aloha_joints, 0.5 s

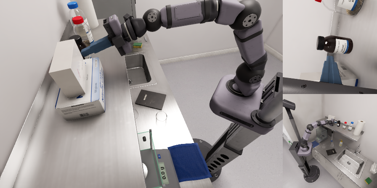R joints -35 23 72 39 15 49, 618 443 1485, 68 67 -29, -21 -20 -96, 0. Torso joints 983. Camera 160 688 1763, 42 -50 -76, -82 -57 -7
[-0.611, 0.404, 1.263, 0.678, 0.257, 0.860, 0.00, 0.983]

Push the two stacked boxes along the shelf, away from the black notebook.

[-0.660, 0.496, 1.181, 0.545, 0.219, 1.002, 0.00, 0.983]
